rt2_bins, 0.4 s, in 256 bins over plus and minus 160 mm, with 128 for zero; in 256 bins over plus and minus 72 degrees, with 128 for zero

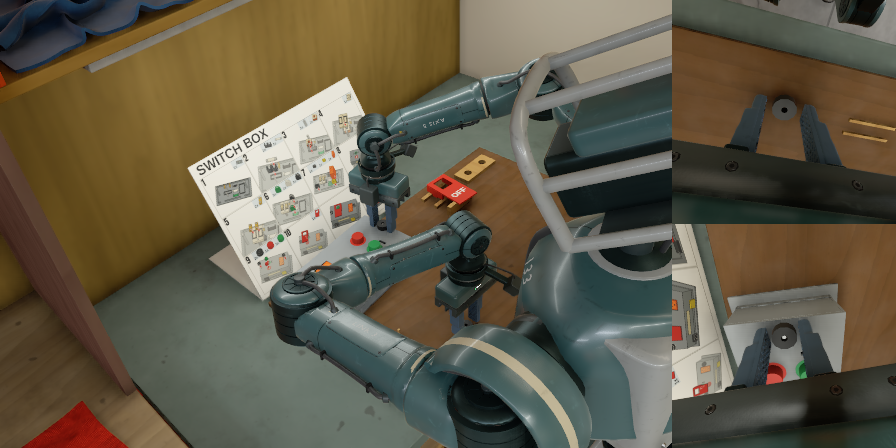R 559 -113 92, -1 0 -100, -98 -19 1, 30. L 305 -55 34, 0 0 -100, 1 100 0, 36. Base. Camera -182 577 957, 61 -47 -64, -68 -72 -12

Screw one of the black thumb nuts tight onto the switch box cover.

0 128 128 128 128 128 219 186 128 128 124 128 128 128 172 128 128 128
